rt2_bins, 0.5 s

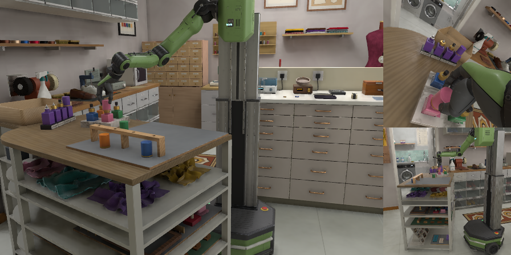R 446 -586 1014, 1 0 -100, -28 -96 0, 32, tips 15 23 124, 24 70 125, 6 70 125, -10 43 56. Base. Camera 1882 244 1260, -94 -26 -24, -26 97 -2

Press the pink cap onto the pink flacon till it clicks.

0 128 128 118 128 128 137 211 128 128 128 128 128 128 128 128 128 128 129 128 128 128 128
